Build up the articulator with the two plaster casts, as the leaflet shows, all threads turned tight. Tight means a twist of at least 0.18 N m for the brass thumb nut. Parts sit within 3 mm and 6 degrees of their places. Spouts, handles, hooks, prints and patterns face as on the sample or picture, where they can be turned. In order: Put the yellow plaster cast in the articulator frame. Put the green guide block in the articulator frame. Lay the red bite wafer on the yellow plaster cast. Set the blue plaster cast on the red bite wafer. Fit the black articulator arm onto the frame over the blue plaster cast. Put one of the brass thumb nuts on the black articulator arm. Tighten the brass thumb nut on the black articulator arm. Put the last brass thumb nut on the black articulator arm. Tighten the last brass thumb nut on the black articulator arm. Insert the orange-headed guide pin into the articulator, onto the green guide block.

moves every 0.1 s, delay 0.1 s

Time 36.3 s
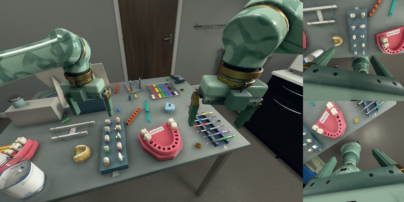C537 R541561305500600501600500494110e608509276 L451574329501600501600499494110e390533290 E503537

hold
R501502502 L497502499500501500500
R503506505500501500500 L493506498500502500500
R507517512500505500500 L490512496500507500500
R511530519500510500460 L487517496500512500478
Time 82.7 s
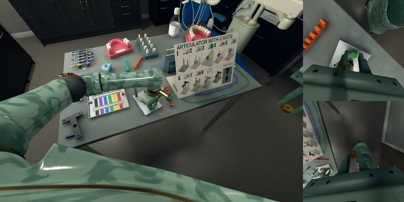C557 R596573293500600500544500410024e636528232 L505642338500600500429500429030e437575315 E514557

hold
hold
hold
hold
L500491500
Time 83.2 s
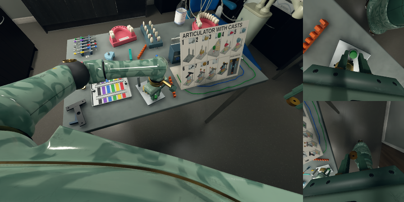C560 R597572292500600500542500409024e636528230 L507641338500600500428500431030e438574317 E515560

L500481500
L500467500501499500500
L501456500
L500451500
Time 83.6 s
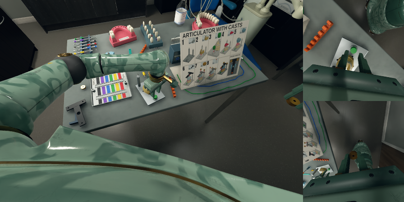C560 R597572292500600500542500409024e636528230 L507631338500600501428501430030e437570319 E515560

L500452500
L500462499
L500475499
L500488500
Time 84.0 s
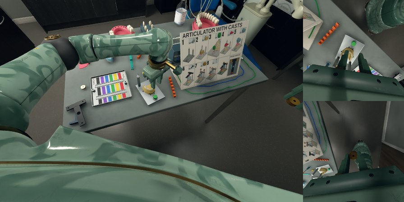C560 R597572292500600500542500409024e636528230 L507613338500600501428501430030e435559324 E515560

L500496500
hold
hold
B501500500
B504501500
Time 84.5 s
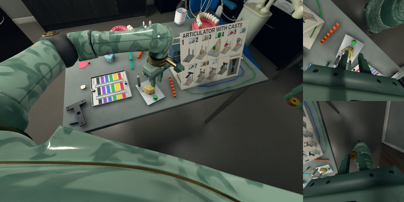C560 R597572292500600500542500409024e636528230 L507611338500600501428500430030e436557324 E515560

B508503499
B512504499
B516505499
B520506499
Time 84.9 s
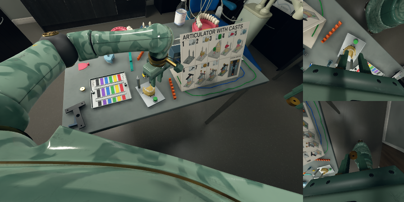C560 R597572292500600500542500409024e636528229 L507611338500600501428500430030e436557324 E515560

B522507499
B524508499
B526508498
B528509498
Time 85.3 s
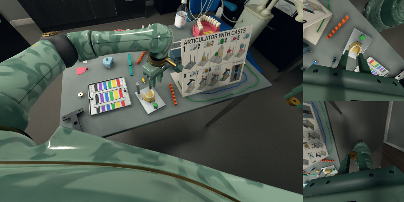C560 R597572292500600500542500409024e636528229 L507611338500600501428500430030e436557323 E515560

B528509498
B528509499
B527508499
B525508498
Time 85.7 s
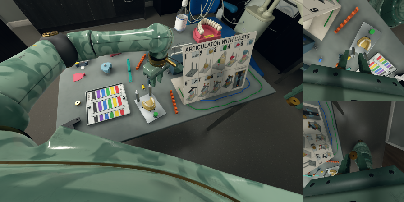C560 R597572292500600500542500409024e636528228 L507611338500600500428500430030e436557323 E515560

B522507498
L500499499 B520506499
B517505499
B513504499
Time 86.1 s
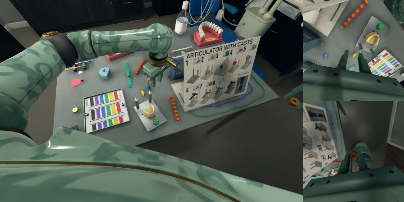C560 R597572292500600500542500409024e636528229 L507611338500600500428500430030e436557323 E515560

B509503500
hold
hold
hold
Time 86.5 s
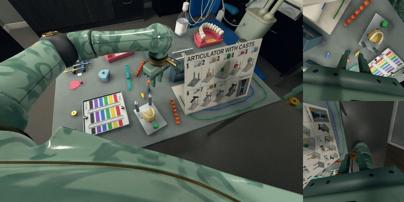C560 R597572292500600500542500409024e636528230 L507611338500600500428500430030e436557324 E515560

hold
hold
L499499500
L495493501
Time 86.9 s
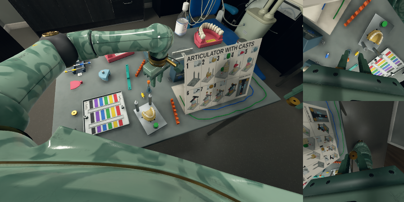C560 R597572292500600500542500409024e636528230 L507611338500600500428500430030e436557324 E515560

L489488502500498500500
L475491506500494500500
L461497510500490500503
L452502512500487500500
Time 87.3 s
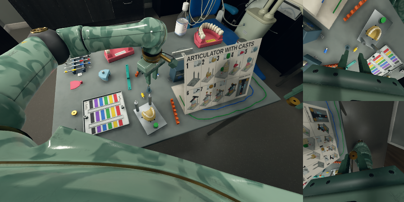C560 R597572292500600500542500409024e636528230 L499608340500600501433500426030e430554324 E515560

L450506512500486500500
L450508512499485500500
L450509513500485500500
L450510513500486500500
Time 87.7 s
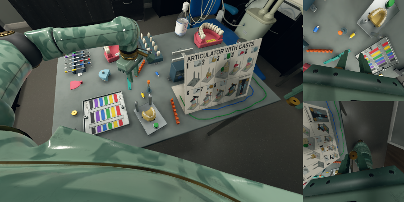C560 R597572292500600500542500409024e636528230 L478610346500600500450500413033e413554319 E515560

L449511513500486501500
L449511512500485501500
L450511512500485500500
L450511513500485500500
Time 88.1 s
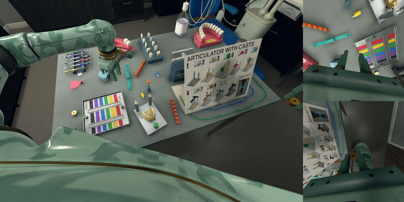C560 R597572292500600500542500409024e636528230 L457615352500600500470500405033e398553312 E515560

L450511513500485500500
L450511512500485501500
L449511513500485501500
L451511513500486500500
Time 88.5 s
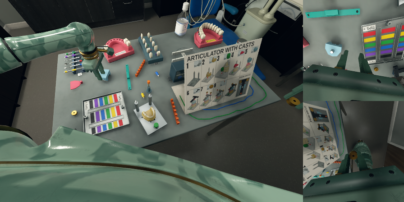C560 R597572292500600500542500409024e636528230 L435620358500600500492500400033e389552304 E515560

L450512512500485500500
L450512512501485500500
L451513512501485501500
L454514512500486501500
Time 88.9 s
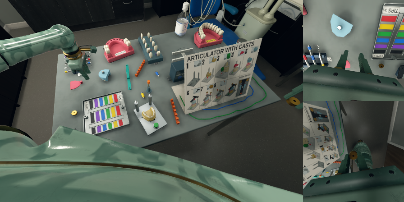C560 R597572292500600500542500409024e636528230 L414626363501600500514500401033e385552300 E515560

L459516511500487500500
L470516508501490500500
L482514504501493501500
L493508502
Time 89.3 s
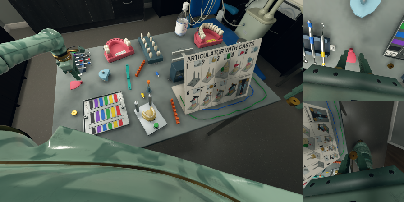C560 R597572292500600500542500409024e636528230 L398633367501600500531499405033e386554299 E515560

hold
L500499500500500500500
L500499499
hold
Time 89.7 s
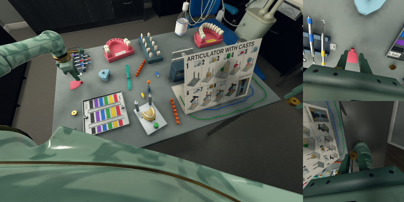C560 R597572292500600500542500409024e636528230 L397634368500600500533500406033e386556300 E515560

L500501500
L499506500
L497512500
L496518501
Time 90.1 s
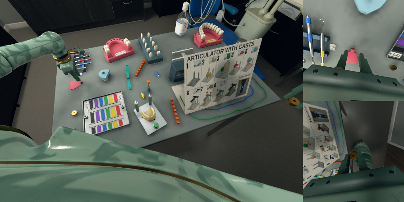C560 R597572292500600500542500409024e636528230 L397636368500600500533500405033e387556300 E515560

L498521501500499500500
L499518500
L500513499
L500506500
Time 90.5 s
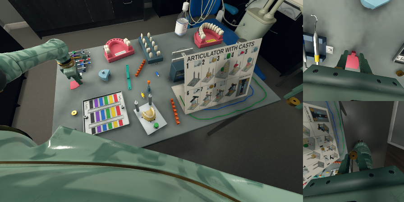C560 R597572292500600500542500409024e636528230 L396644368500600499534499406033e390560302 E515560

L500502500
hold
hold
L500499500500500500477
hold
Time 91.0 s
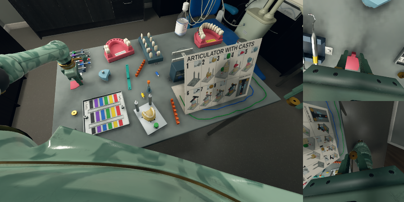C560 R597572292500600500542500409024e636528230 L396645368500600500534500406033e391561302 E515560

hold
L500500499
hold
L500500499500500500497
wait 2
L501490500500501500500
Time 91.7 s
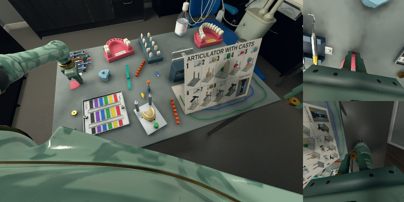C560 R597572292500600500542500409024e636528230 L396645368500600500534500406012e391561302 E515560

L503480498500502500500
L512469493501507500500
L522463487500512500500
L532465480500515500500
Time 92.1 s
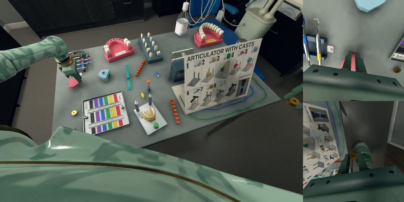C560 R597572292500600500542500409024e636528230 L398637367500600500529500404012e387557300 E515560

L540471476500516500500
L544479474499516500500
L547483473499516499500
L549487472499517499500
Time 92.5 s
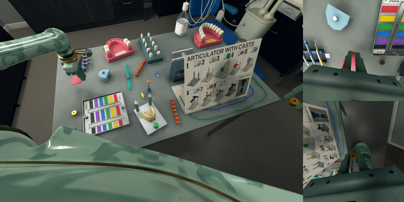C560 R597572292500600500542500409024e636528230 L414625358499600501506501400012e381551295 E515560

L548489471499517499500e504497506
L549490471499517500500
L548490471499516500500
L549491471499516499500
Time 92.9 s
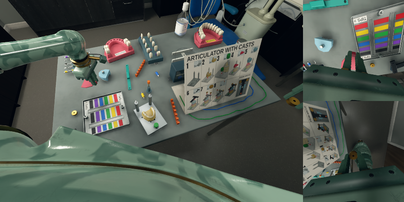C560 R597572292500600500542500409024e636528230 L434620345499600501482501402012e382550297 E515560

L549491472499517499500
L549490472499517500500
L548490472500516500500
L549490471500517499500
